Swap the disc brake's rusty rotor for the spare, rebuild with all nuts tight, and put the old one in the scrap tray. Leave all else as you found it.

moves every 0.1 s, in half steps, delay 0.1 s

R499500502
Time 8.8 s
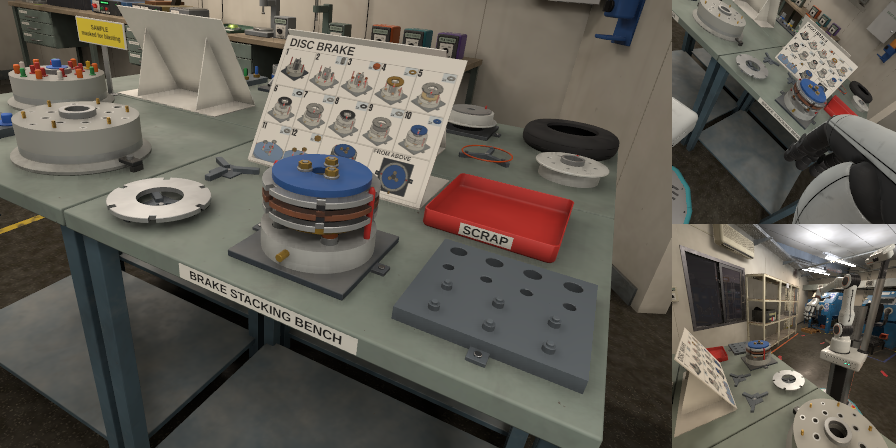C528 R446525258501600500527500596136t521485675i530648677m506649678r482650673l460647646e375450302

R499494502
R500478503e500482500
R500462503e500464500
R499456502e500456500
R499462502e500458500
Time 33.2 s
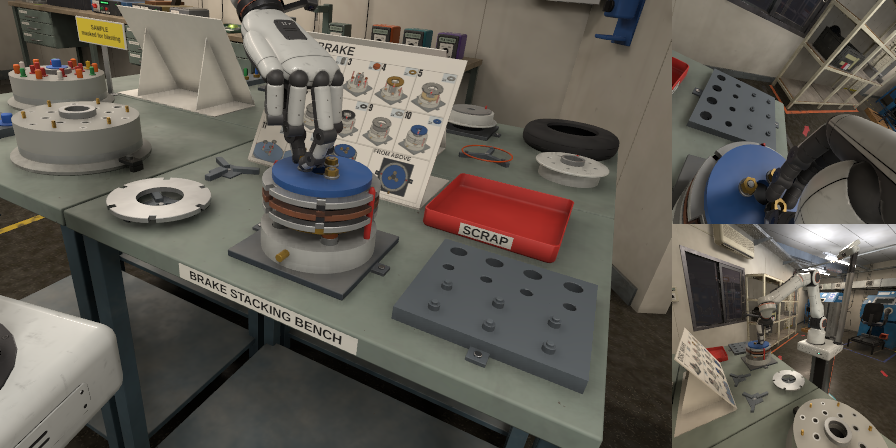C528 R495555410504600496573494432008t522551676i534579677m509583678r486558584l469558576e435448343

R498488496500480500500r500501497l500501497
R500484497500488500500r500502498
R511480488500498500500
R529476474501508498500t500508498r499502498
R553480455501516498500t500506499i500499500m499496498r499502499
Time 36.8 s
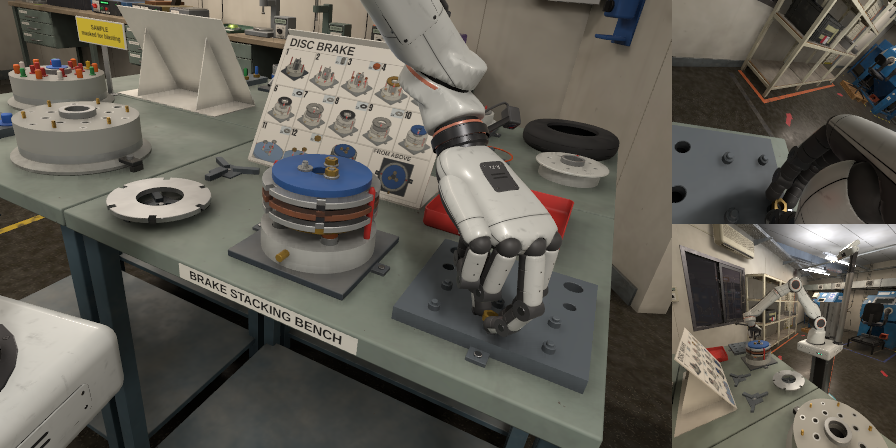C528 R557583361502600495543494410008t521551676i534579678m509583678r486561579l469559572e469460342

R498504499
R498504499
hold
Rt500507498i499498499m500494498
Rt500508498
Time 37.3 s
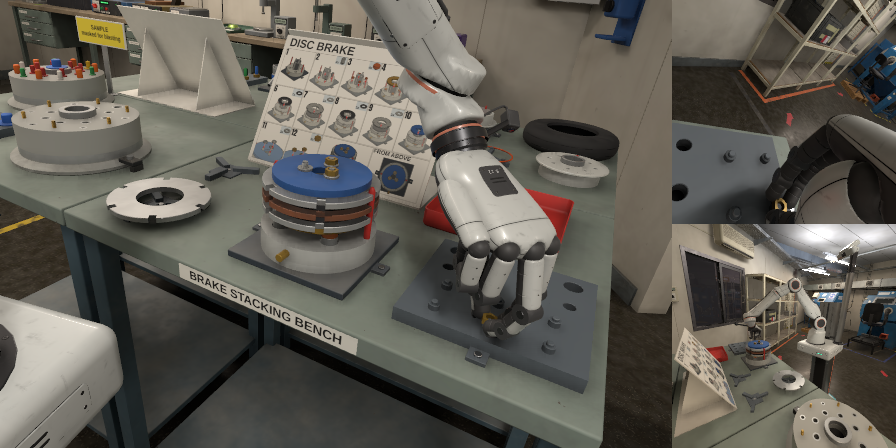C528 R557584361503600495543494410008t521552676i533579678m509583678r486561579l469559572e470461343

Ri499497499m500493497
Rt500506498i500498499m500495498
Rt500502499i500499500m500498499
Rt500499500i500501500m500501500
Rt500499500i500502500m500501500
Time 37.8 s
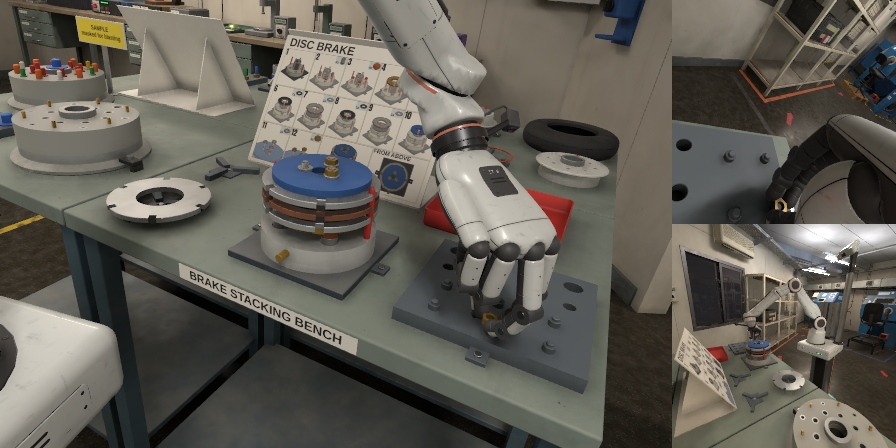C528 R557584361503600495543494410009t521551676i533580678m509584678r486561579l469559572e470461343

Rt500498500i500502500m500502500
Rt500497500i500503500m500502500
Rt500496500i500503500m500503499
Rt500495501m500502500
Rt500495501m500501500
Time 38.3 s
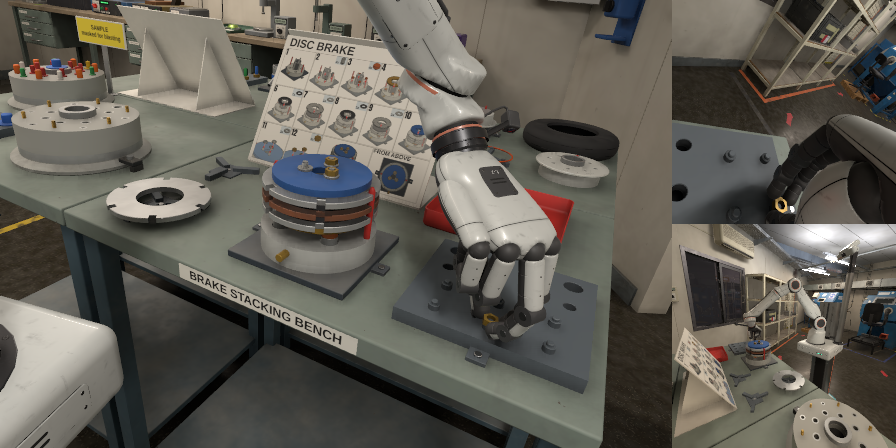C528 R557584361503600495543494410014t521550675i533584678m509588677r486561579l469559572e470461343

R498498499t500495501m500498500
R496492499t500495501
R494470501500502500500t500496501
R492446504500508500500t500499500i500502500r500499502l500499502
R483420513500516500500t500501500r501497509l499499505
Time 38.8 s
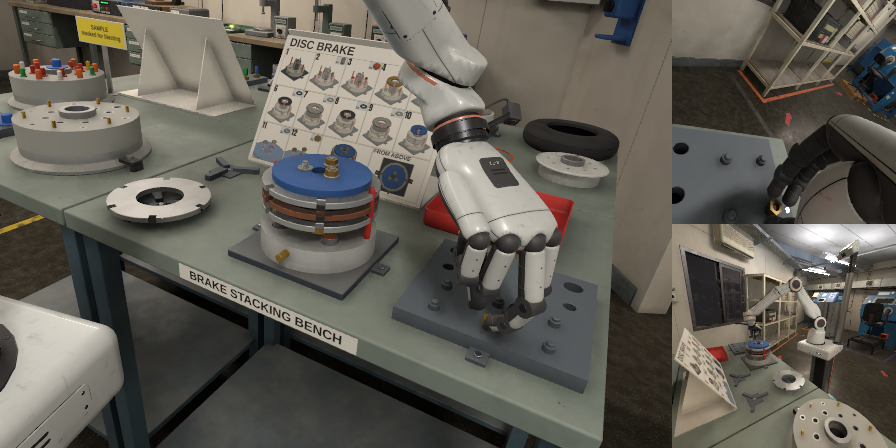C528 R556578361502600495541494409019t521545677i533584678m509586677r486561580l469559573e468459341

R475402521500526500500r500499507l500498504
R467392528500532500500r500499504l502498507
R461392533502538501500i500501500r499500503l502498506
R447410545500548503500l500501504
R430430560502558504500r500500503l500500503
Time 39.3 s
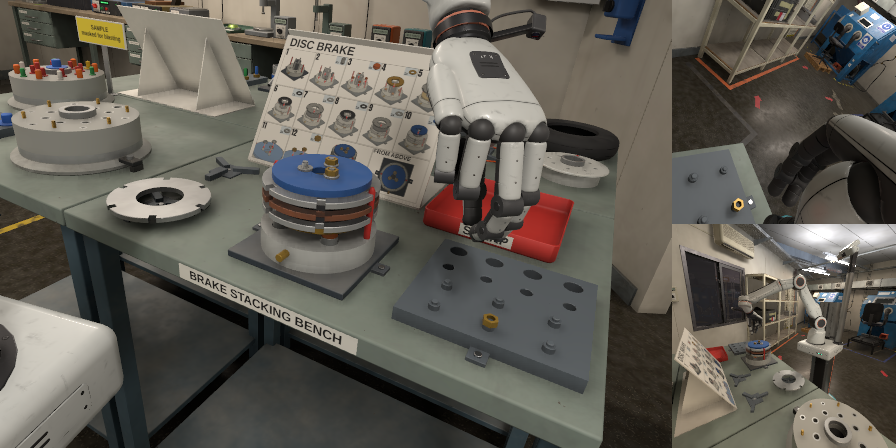C528 R546551370502600496509496400019t521546677i534587678m509586677r486558589l469556582e463456342

R418462571503566502500r500500503
R408486577503570502500r500500503l501499502
R406500577502570501500r500499502l501499501
R406504577502570501500r500499502
R408508574504568501500
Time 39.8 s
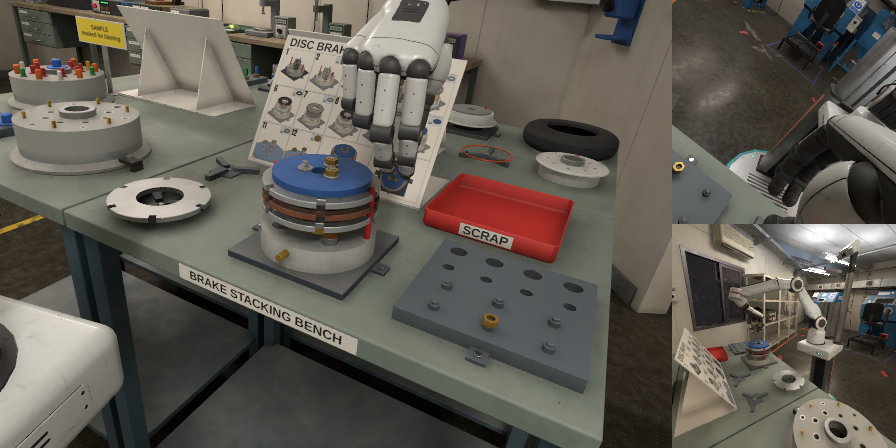C528 R522546390501600498447498415019t521546677i534587678m509586677r486558593l470555584e465462351

R416510567506562502500
R431514553506548502500
R449516539503532502500
R470510520503516502500
hold
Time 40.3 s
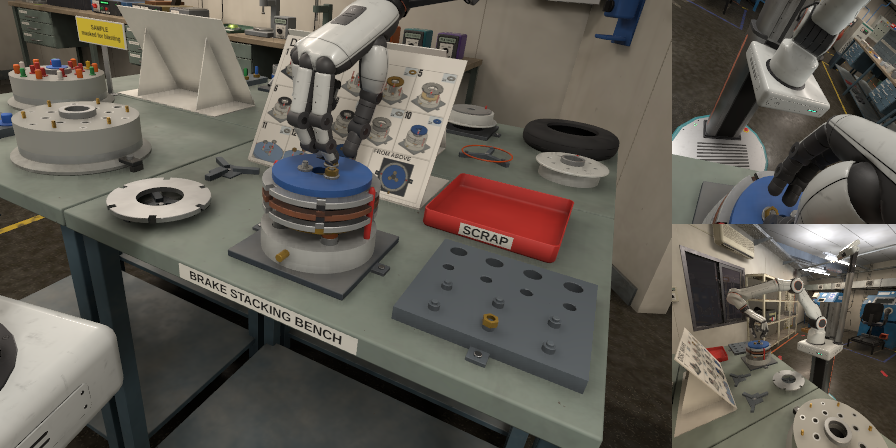C528 R506550404501600499419500441019t521546677i534587678m509586677r486557593l470555585e463463353

Rm500501500
hold
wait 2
R500500497
hold
hold
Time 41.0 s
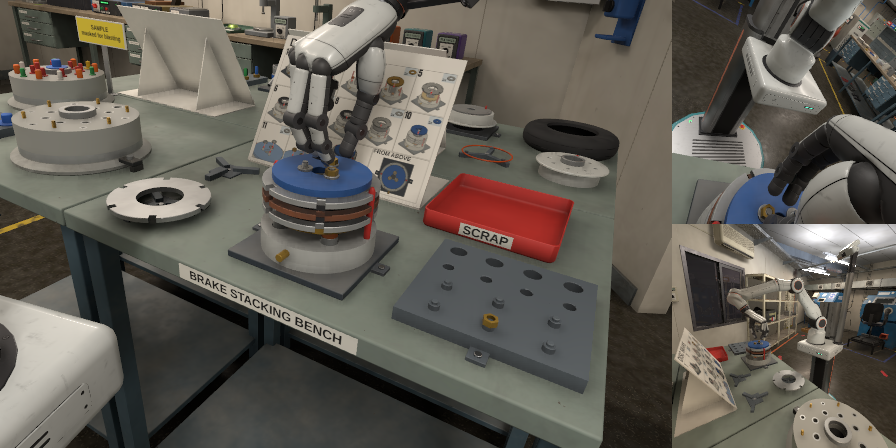C528 R506550404500600500419500441020t521546677i534587678m509587677r486557593l470555585e463462353

hold
R500510497
R498520496
R497522498
R498518499
R500514497
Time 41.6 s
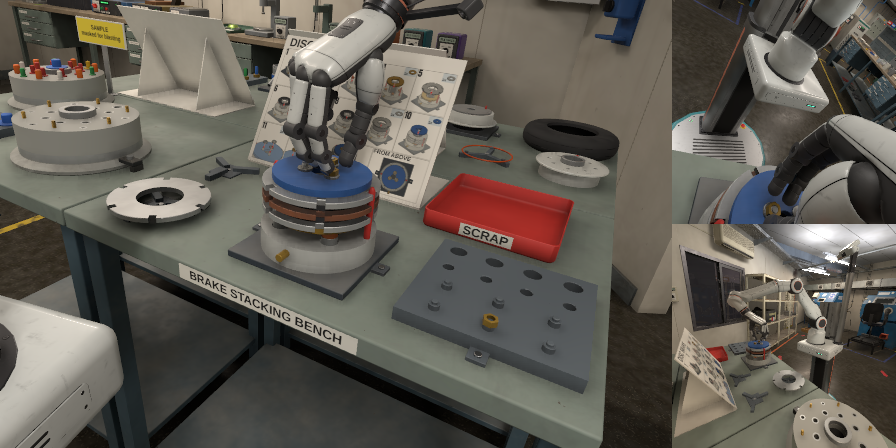C528 R506554404500600500419500441020t521546677i534587678m509587677r486557593l470555585e464463353

R500508497
R498502499
hold
hold
R498502499500496500500t500505500i500496500m500496500
R500502500500488500500
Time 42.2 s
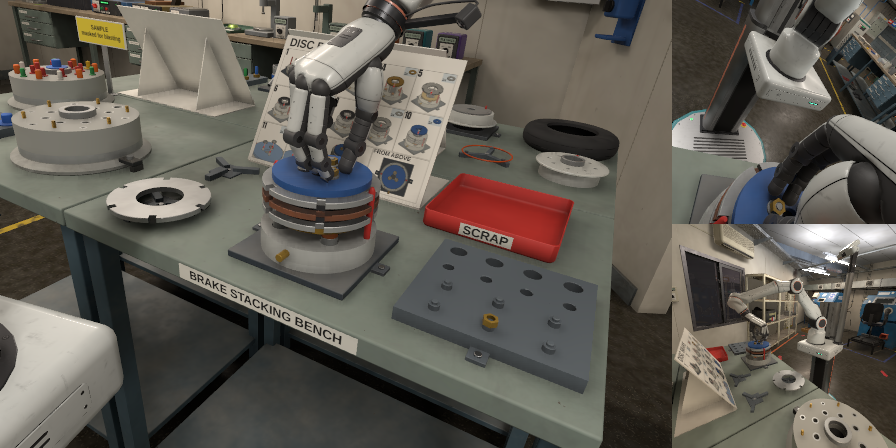C528 R506556404500600500419500441019t521546676i534587678m509587677r486557593l470555585e464464354

R500502500500484500500i500496500m500496500
R500504500500476500500t500504500i500496500m499501500
R498502499500444500500t500504499i500499500m499497499r500500499l500500499
R497502500499410502500t500511496i499496498m499493497r500500496l500501497
R494502501499394502500t501517493i498493496m500489495l501501496
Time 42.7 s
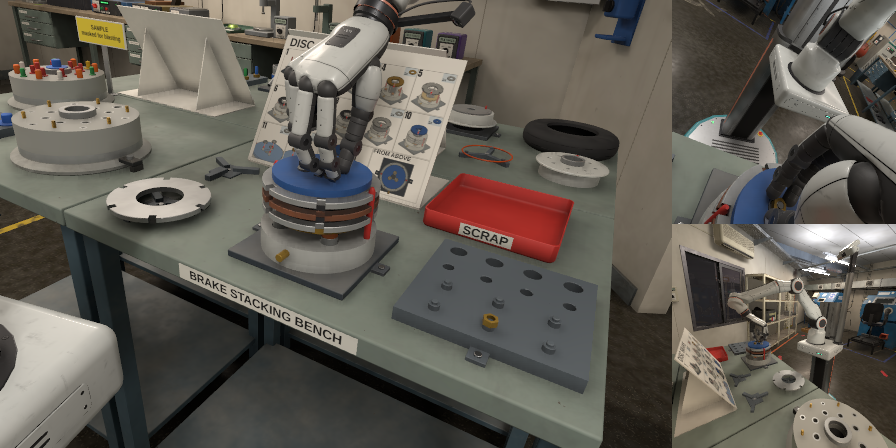C528 R506556404500600501444501417009t523553676i534582678m509585678r486557593l470555584e459462356

R493502500498392499500t499518493i498491497r500500496l501501496
R494500498498394499500m500490496r500500496l501501496
R492500497498400499500r500501496
R492500497498436499500r500501496l501501497
Ri499493497r500501496l500501497
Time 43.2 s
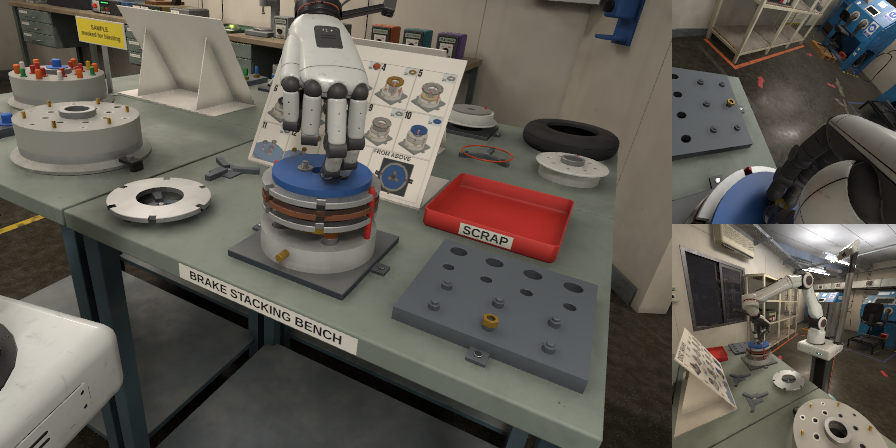C528 R506556405500600501535501406006t525554675i533580677m509583677r486558586l470557578e445452349

hold
Rt497517494r500501496l500501497
R496500495t498513495i499495498m500493497r500501498
R501494486500500500500t499504499i500498500m500498499r500500501l501500500
R502490477t500499500i500501500m500501500l500499502
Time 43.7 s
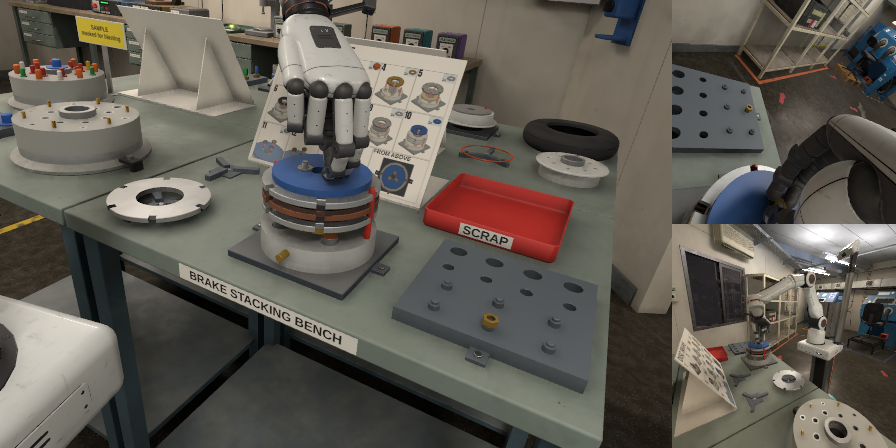C528 R506556405500600500538500408006t525554675i533580677m509583677r486559581l469559574e444452348

R494492468500504500500i500502500m500503500
R485498464500508500500t499503499i500504501m500504501l500500501
R491502461497508500500i500503500
R505506459497508500500t498511497i500502500
R524506471497508500500t502512497
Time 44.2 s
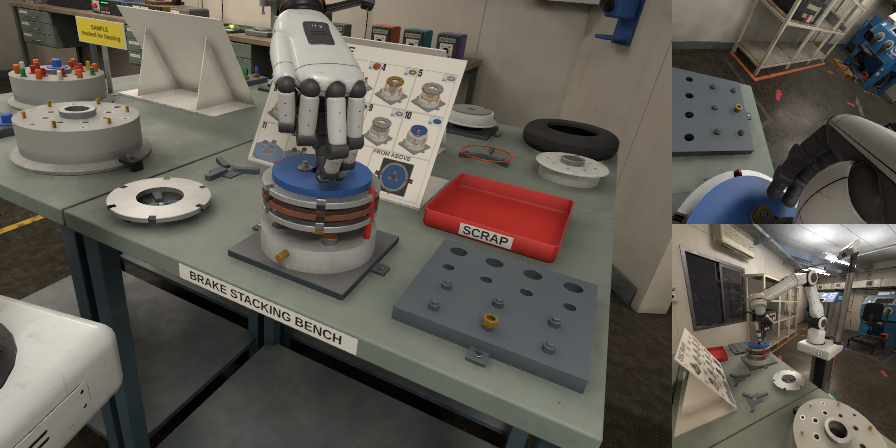C528 R504555397500600501535501406019t521543677i533583677m509586678r486558583l469558576e443449343

R535504486498508499500t505510497
R534500505500510500500t505504498
R524498518500510500500t500497501i500502501r500499503l500499502
R508496526498508499500t497493502m500501500
R493496527498506499500t496492502i500502501l501497505
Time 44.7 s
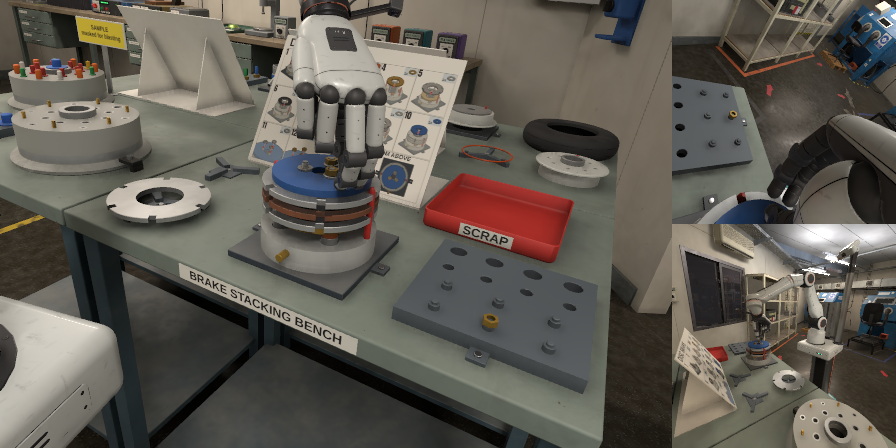C528 R511556398500600501526501404010t525553675i533584677m509586678r486558585l469557577e448453348

R477496521500506500500i500502500r500500503l501498504
R467496511502508501500t497495501l501498504
R462500494502508501500t495494502r500500503l501500503
R464504478500508500500r499500503l500500502
R476508465499508502500t492498501r499500503l500501502
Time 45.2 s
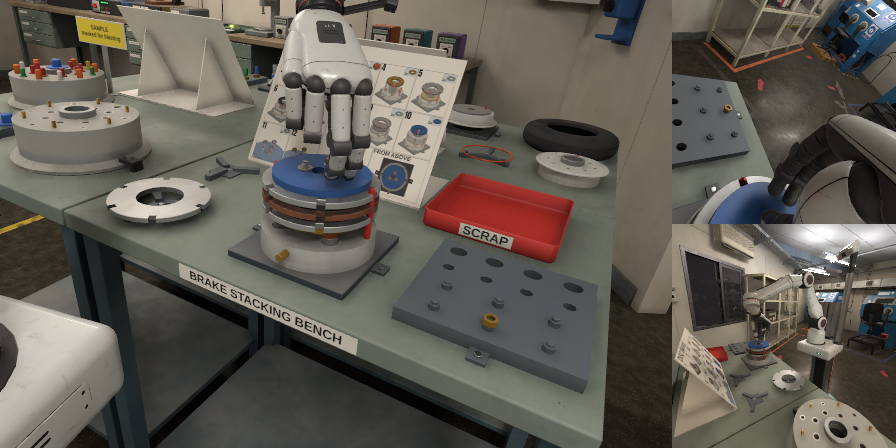C528 R505554401501600501520501402020t526545677i533586678m509587678r486557590l470555583e446452348

R493512462499508502500r500500503
R515512469499508502500t498504499r500500502
R530504480499508502500t501503499
R534498498499508502500t504503499
R530498513498508499500t507500500
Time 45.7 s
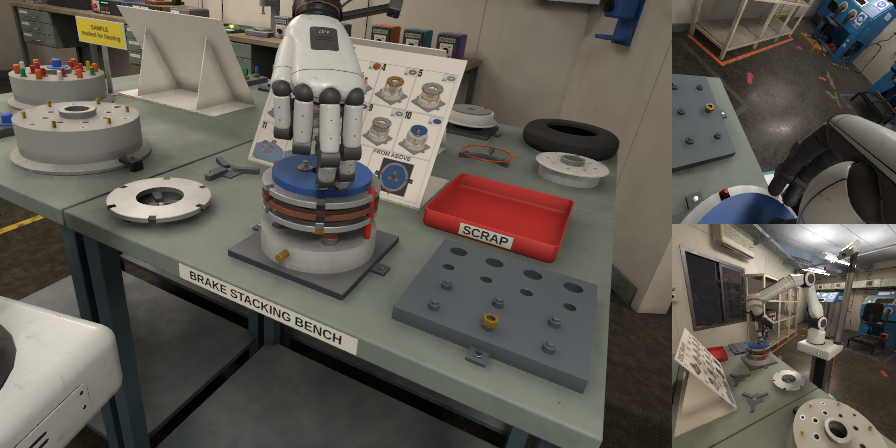C528 R507556394500600501512501401017t514548676i533587678m509587678r486557593l470556584e448452347

R517496527498508499500t507497501
R499496532500508500500t504495502
R481496529501508498500
R468498516501508498500t499493502
R463500500500506500500
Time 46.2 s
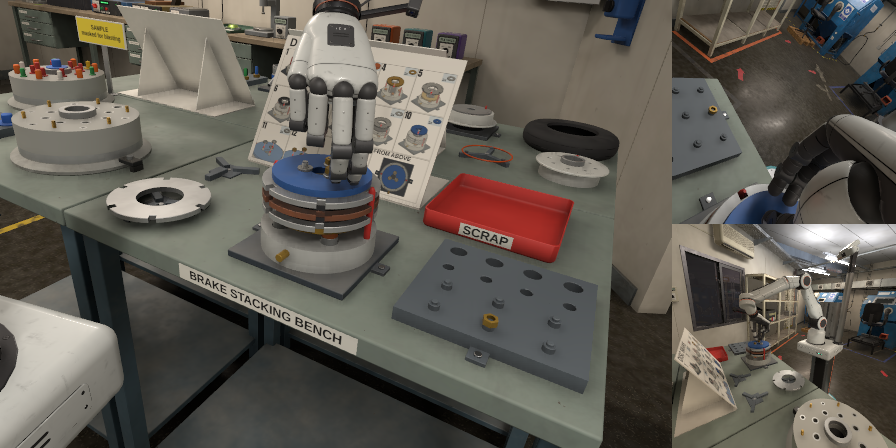C528 R508555401500600500504500400018t526547677i533587678m509587678r486557593l470556584e450456352

R462500484502506501500t495497500
R473502470502508501500t493502499
R490502463500508500500t494508498
R511502466499508502500t498511498
R526502475499508502500t502511498
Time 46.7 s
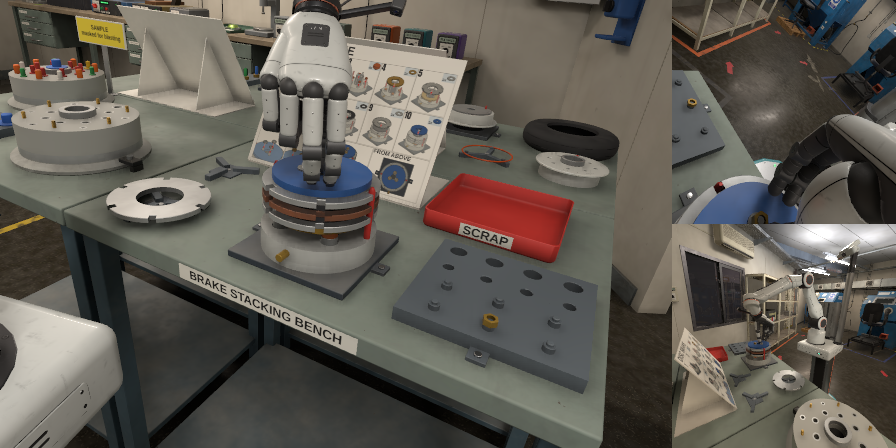C528 R502556396501600501498501400025t517540677i533587678m509587678r486557593l470556584e448453348

R534500491500508500500t505508499
R532498507500508500500t506503500
R522498521500510500500t505499501
R506496529500508500500t502497501
R487496528500508500500t500494501
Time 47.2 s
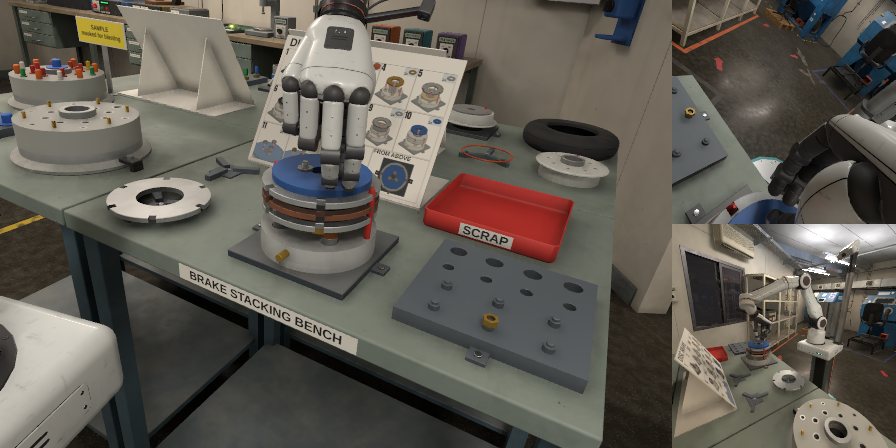C528 R509556398500600500489500401013t523552675i533587678m509587678r486557593l470556584e453457352

R472496521501508498500t498494501
R462498507501508498500t496494501
R459500492500508500500t492495501
R467504473499506502500t491501499
R485506464499506502500t493507498
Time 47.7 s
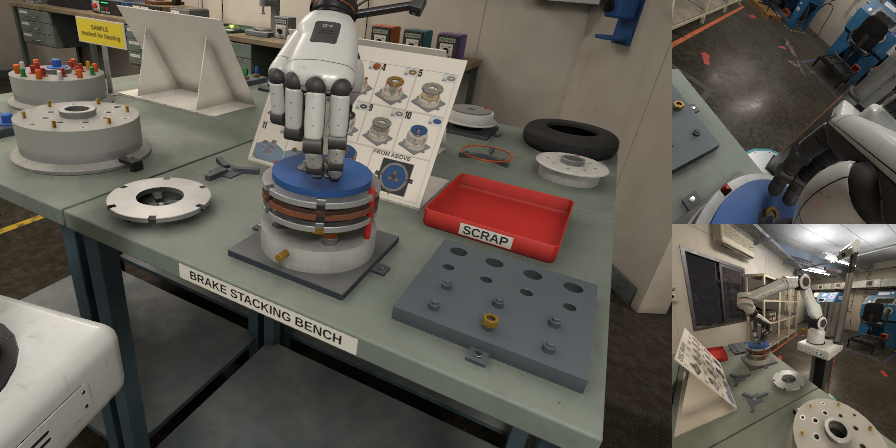C528 R502555401501600500482500402027t522538678i533587678m509587678r486557593l470556584e451456351

R505502464502508501500t499509498
R520500470502508501500t502508499
R531498485500508500500t505507499
R534498501500508500500t507502500
R527498517499508502500t506498501
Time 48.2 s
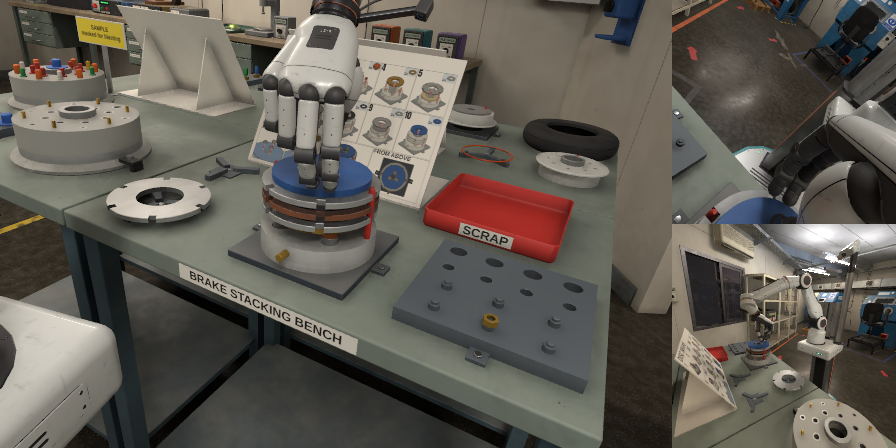C528 R505555395500600501475501403013t518552675i533587678m509587678r486557593l470556584e453456350

R513498527498508499500t504496502
R493498530500508497500t501494502
R475496527500508500500t499494501
R466498512502508501500t496495501
R460500497502508501500
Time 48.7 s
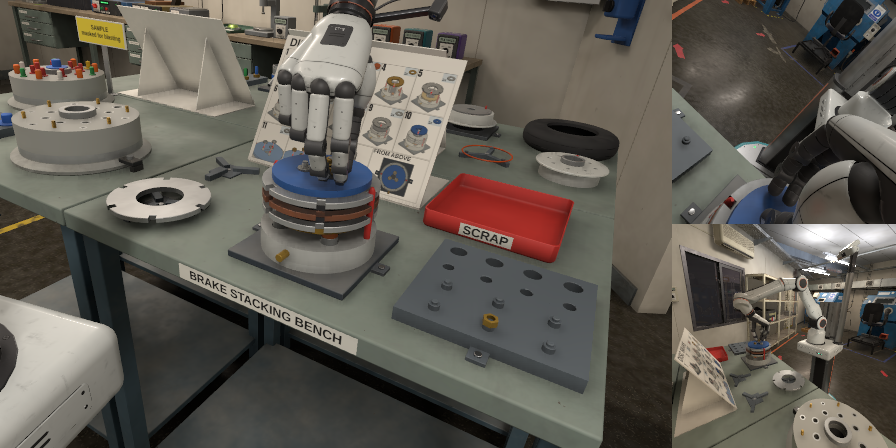C528 R506555402500600500468500405019t528546677i533587678m509587678r486557593l470556584e455459354

R464500478500508500500t492502499
R477500468500508500500t494508498
R499500464502508501500t498511498
R517500468502508501500t502509498
R530500480500508500500t504507499
